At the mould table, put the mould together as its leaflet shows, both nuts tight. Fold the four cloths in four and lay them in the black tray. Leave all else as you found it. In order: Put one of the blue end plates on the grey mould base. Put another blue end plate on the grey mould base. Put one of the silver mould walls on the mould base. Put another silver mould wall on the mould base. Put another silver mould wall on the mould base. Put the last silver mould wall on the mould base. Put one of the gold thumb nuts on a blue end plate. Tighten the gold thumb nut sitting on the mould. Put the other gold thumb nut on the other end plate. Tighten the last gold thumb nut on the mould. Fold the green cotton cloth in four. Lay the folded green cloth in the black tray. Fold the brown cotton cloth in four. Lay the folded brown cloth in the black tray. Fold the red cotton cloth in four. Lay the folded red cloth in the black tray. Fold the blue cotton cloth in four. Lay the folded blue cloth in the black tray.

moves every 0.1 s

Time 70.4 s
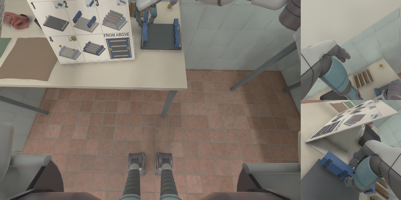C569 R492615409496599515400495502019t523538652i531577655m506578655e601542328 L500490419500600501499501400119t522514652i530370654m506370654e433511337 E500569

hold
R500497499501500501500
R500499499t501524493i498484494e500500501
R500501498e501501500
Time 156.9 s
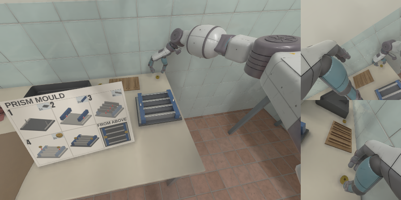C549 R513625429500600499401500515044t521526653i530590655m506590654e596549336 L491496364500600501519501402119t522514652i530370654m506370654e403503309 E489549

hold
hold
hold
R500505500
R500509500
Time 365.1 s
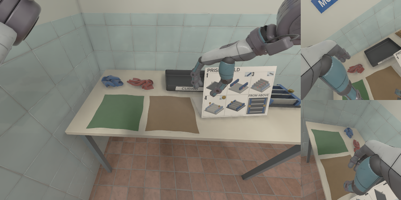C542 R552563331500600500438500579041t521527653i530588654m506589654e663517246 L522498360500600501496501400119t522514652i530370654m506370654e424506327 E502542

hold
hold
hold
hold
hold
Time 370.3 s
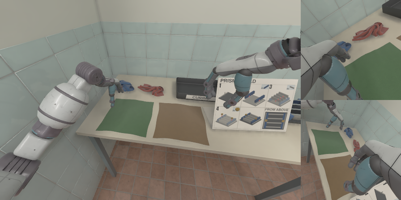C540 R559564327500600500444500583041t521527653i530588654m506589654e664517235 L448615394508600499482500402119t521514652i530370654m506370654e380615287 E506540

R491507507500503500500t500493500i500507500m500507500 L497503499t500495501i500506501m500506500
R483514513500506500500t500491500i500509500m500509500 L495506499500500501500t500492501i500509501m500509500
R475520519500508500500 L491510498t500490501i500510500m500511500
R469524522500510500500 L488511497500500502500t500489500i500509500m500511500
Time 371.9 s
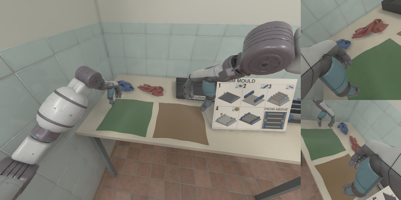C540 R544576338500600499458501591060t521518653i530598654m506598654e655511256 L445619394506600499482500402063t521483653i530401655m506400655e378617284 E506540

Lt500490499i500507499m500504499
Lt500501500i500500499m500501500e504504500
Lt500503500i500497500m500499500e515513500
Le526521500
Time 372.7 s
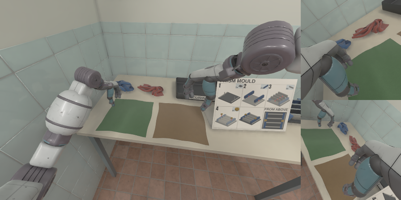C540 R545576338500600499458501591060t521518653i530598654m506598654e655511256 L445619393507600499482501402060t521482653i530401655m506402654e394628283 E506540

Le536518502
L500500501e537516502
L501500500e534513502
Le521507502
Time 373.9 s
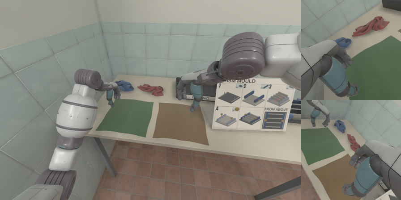C540 R537583344500600498467501594060t521518653i530598654m506598654e649511268 L443622393505600499482500402060t521482653i530401655m506402654e409636282 E506540

R466531526501511499500e464499550 L492510498500499502500
R465532526501511499500e461503550 L492509498
R465533526501512500500e460509548 L492510498500500502500
R465533527502512500500e458512546 L492510498
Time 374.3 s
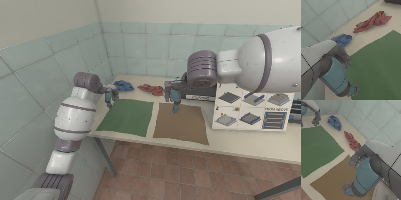C540 R523596354500600498482502598060t521518653i530598654m506598654e634512288 L440626392502600499483499401060t521482653i530401655m506402654e407637279 E506540

R466531528502512500500 L493509498501500502500
R467534526501511500500 L492510497
R468535526501511500500 L493509498500499501500
R470537525502510499500e458522533 L493507499500499501500
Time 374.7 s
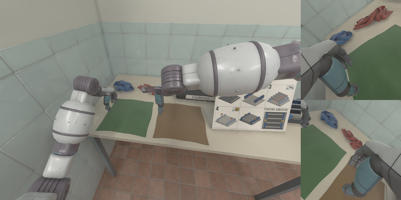C540 R510609365499600499498501600060t521518653i530598654m506598654e617519304 L437630391500600500483500401060t521482653i530401655m506402654e405638276 E506540

R472539524501509499500e457523530 L495509498
R475539523501508500500e461524525 L495508498
R477535521501508500500e464523521 L495506498
R481531518501507500500 L496504499
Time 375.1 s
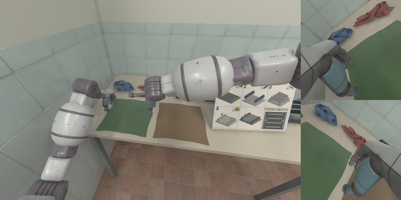C540 R499624374500600499510501600060t521518653i530598654m506598654e601528314 L434633391499600500484500401060t521482653i530401655m506402654e404639273 E506540

R484527515501506500500 L497504499
R488521512501504500500 L498504499
R491516510501503500500 L498503499
R494509505501502500500
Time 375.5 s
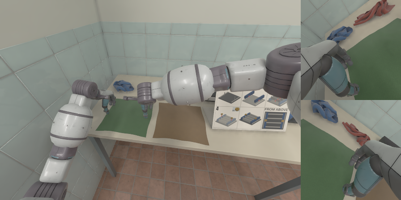C540 R494633380500600499516501599060t521518653i530598654m506598654e593536319 L433634390499600500484500401060t521482653i530401655m506402654e403640272 E506540

hold
R500500500
hold
hold
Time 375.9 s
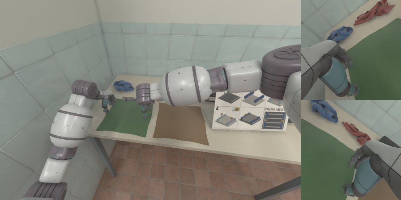C540 R493634380500600500517500599060t521518653i530598654m506598654e592537319 L433634390499600500484500401060t521482653i530401655m506402654e403640272 E506540

R500502500 L500503500
R500505500e497500501 L500506500
R500508500 L500509500
R500509500 L500509500
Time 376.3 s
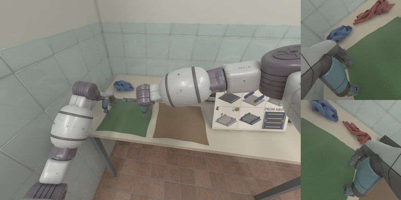C540 R493636380500600500517500599060t521518653i530598654m506598654e591537319 L433636390499600500484500401060t521482653i530401655m506402654e403640271 E506540

R500510500 L500510500
R500510500 L500509500
R500509500 L500508500
R500507500 L500507500
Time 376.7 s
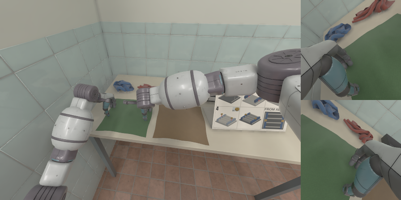C540 R493640380500600500517500599060t521518653i530598654m506598654e591540319 L433640390499600500484500401060t521482653i530401655m506402654e403641270 E506540

R500505500 L500506500
R500504500 L500505500
R500503500 L500503500
hold
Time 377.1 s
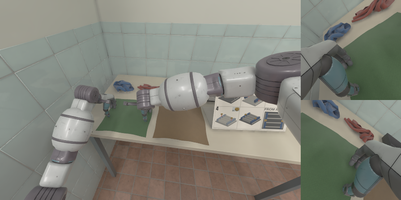C540 R493641380500600500517500599060t521518653i530598654m506598654e591541320 L433641391499600500484500401060t521482653i530402655m506402654e403642269 E506540

hold
hold
R500502500
R500503500
R500504500
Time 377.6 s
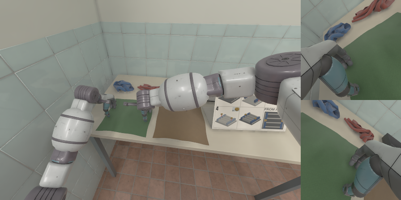C540 R493642380500600501517499599060t521518653i530598654m506598654e591541320 L433641391499600500484500401060t521482653i530402655m506402654e403642269 E506540

Li501500500
R500503500 L500503500m499499501
Rt500500501
hold
Rt500504500i500497500m500497500 Lt500496500i500504500m500503500
Rt500505500i500495501m500495501 Lt500495500i499505500m500505500
hold
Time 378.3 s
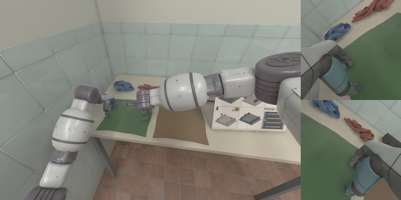C540 R493642380500600500517500599054t521520653i530595655m506595654e591541320 L433641391499600500484500401054t521479653i530405655m505405654e404642269 E506540

Rt500505500i500495500m500495500 Lt500496500i500505500m500505500
Rt500504500i500494500m500495500 Lt500496500i500505500m500505500
Rt500504500i500494500m500495500 Lt500496500i500505500
Rt500504500i500495500m500495500 Lt500496500i500505500m500504500
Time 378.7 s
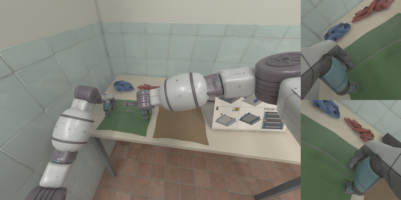C540 R493642380500600500517500599045t521524653i530588655m506589654e591541320 L433641391500600500484500401045t521476653i530410655m505410654e404642269 E506540

Rt500505500i500494500m500495500 Lt500496500i500505500m500504500
Rt500505500i500494500m500495500 Lt500496500i500505500m500504500
Rt500505500i500494500m500495500 Lt500495500i500505500m500504500
Rt500506500i500494500m500495500 Lt500495500i500505500m500504500
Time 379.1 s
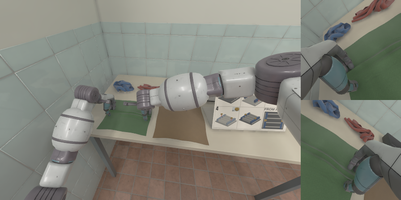C540 R493642380500600500517500599035t521527654i530581655m506583654e591541320 L433641391500600500484500401036t521472653i530416655m505415654e404642269 E506540

Rt500506500i500494500m500495500 Lt500495500i500505500m500504500
Rt500506500i500494500m500496501 Lt500495500i500505500m500504500
Rt500506499i500494499m500495500 Lt500495500i500505500m500504501
Rt500507500i500494500m500495500 Lt500494500i500505500m500504501
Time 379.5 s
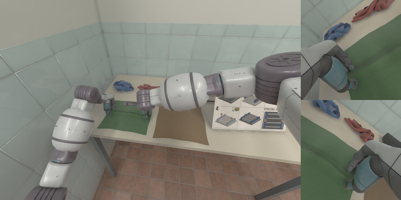C540 R493642380500600500517500599022t521533653i530574655m506577654e591541320 L433641391500600500484500401025t521467654i530421655m506420655e404642269 E506540

Rt500506500i500494500m500495500 Lt500494500i500505500m500505500
Rt500505500m500495500 Lt500494500i500506500m500506500
Rt500506500i500494500m500495500 Lt500494500i500506500m500505500
Rt500507500i500494500m500495500 Lt500494500i500506500m500505500
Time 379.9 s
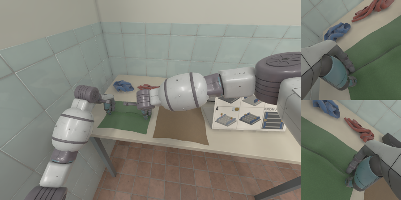C540 R493641380500600500517500599011t521538654i530568655m506571654e591541320 L433641391499600500484500401012t521460654i530428655m506427655e404642269 E506540

Ri500494500m500495500 Lt500494500i500506500m500505500
Rt500507500i500494499m500495500 Lt500494500i500506500m500505500
Rt500507500m500495500 Lt500494500i500507500m500505500
Rt500507499m500495500 Lt500493499i500507499m500506500
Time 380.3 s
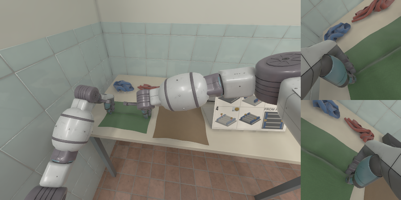C540 R493641380500600500517500599000t521544654i530563655m506565655e591541320 L433641391500600500484500401001t521455654i530434656m506433655e404642270 E506540

Rt500503499m500495500 Lt500492499m500506500
Rt501510497i499494498m500498499 Lt500497499m500506500
Rt502520494i499487495m500496497 Lt501486496i499510497m501504498
Rt503530489i498481492m501493495 Lt502475491i499517493m501507495
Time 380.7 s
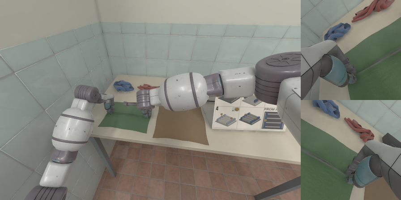C540 R493641380500600500517500599000t521545654i531563655m506563654e591541320 L433641391499600500484500401000t522456655i530435656m506437655e404642270 E506540

Rt504531488i498480491m501492495 Lt503466487i498522491m501509494
Rt504530488
Ri493484493
hold
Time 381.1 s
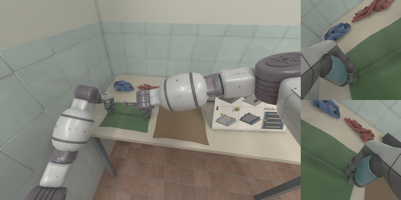C540 R493642380499600500517500599000t519547653i533561654m506564654e591542320 L433641391500600500484500401000t523454654i534436655m506439653e404642269 E506540

Ri495482492
hold
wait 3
R501500501e500496500 L499500500
R501497501e500494500 L499497500
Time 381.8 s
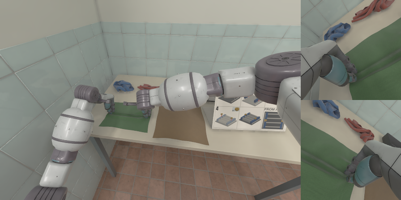C540 R493641380500600500517500599000t519547653i533560654m506564654e590541320 L433641390500600500484500401000t523454654i534436655m506439653e404642269 E506540

R501493501e500493500 L499493501m501506497
R501489500e502492499 L499489501
R501485499 L500485500
R501485499 L500484500
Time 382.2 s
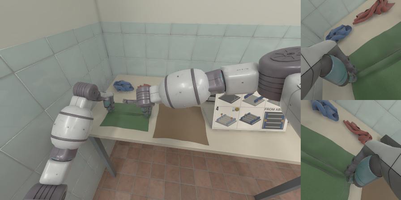C540 R493637380500600500517500599000t519547653i533560654m506563654e591538319 L433636390500600500484500401000t523454654i534436655m506439653e403641271 E506540

R501487500 L499486500
R500488501 L499487500
R500489501 L499489500
R500491500 L499490500
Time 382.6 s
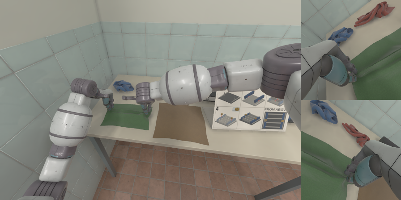C540 R493632380500600500517500599000t519547653i533560654m506563654e592536319 L433632390500600500484500401000t523454654i534436655m506439653e403639273 E506540

R501492500 L499492501
R501494500e499493500 L500494501
L500497500
L499499500
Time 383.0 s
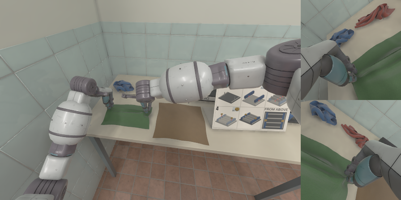C540 R493630380500600500517500599000t519547653i533560654m506563654e592533319 L434629390500600500484500401000t523454654i534436655m506439653e403638275 E506540

hold
hold
hold
R500495499 L499495499
R500490498 L499490499
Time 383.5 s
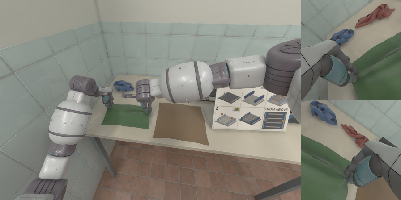C540 R493629380500600500517500599000t519547653i533560654m506563654e592533319 L433628390500600500484500401000t523454654i534436655m506439653e403638275 E506540

R500484498 L499484499
R500481498 L499481498
R501478498e504485497 L499477498
R501477498e503484497 L499475498
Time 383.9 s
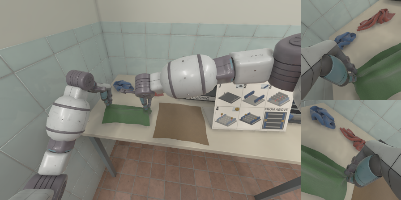C540 R493621379500600501517500599000t519547653i533560654m506563654e593529318 L433620389500600500484500401000t523454654i534436655m506439653e402636278 E506540

R500476498e502483497 L499475498
R500476498 L499475498
R500477497 L499477498
R500480497 L499479498
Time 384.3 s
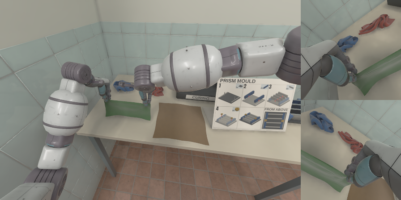C540 R493611378500600500517500599000t519547653i533560654m506563654e595523317 L433611389500600500484500401000t523454654i534436655m506439653e402632283 E506540

R500482499 L499481499
R500486499 L499484499
R500488499 L499487499
R500490499e501491498 L500490499
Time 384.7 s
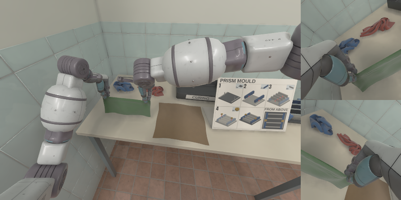C540 R493606378500600500517500599000t519547653i533560654m506563654e595520316 L433605388500600500484500401000t523454654i534436655m506439653e401630286 E506540

L500494500
hold
R500500500 L499499500
hold
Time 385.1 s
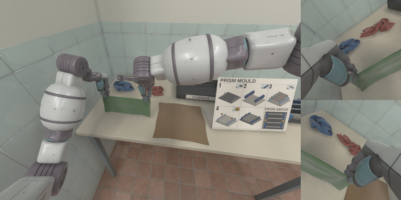C540 R493604377500600500517500599000t519547653i533560654m506563654e595518315 L433604388500600500484500401000t523454654i534436655m506439653e401629287 E506540

hold
hold
hold
hold
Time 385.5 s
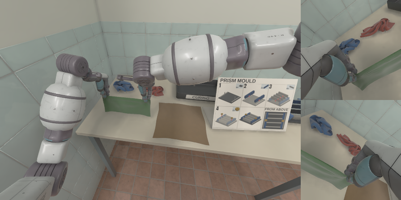C540 R493604378500600500517500599000t519547653i533560654m506563654e595518315 L433604388500600500484500401000t523454654i534436655m506439653e401629287 E506540

hold
hold
hold
hold
